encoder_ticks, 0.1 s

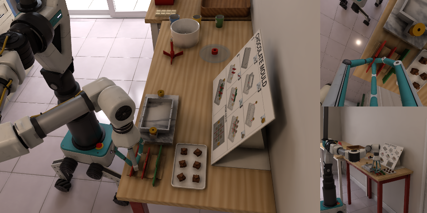R joints 86 76 -80 125 88 -93 44, 484 -371 31, 0 -1 -100, 100 8 0, 1, tips 0 -8 199, 4 4 199, -5 4 199. Torso joints 278. Base. Camera 765 -806 847, -24 64 -74, 96 26 -8
3027,2909,1142,3470,3051,993,2554,1,0,-8,199,4,4,199,-5,4,199,278,0,0,2048

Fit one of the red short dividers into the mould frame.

3093,2890,1146,3478,3098,949,2507,3,0,4,194,-9,-5,193,7,-5,192,278,0,0,2048
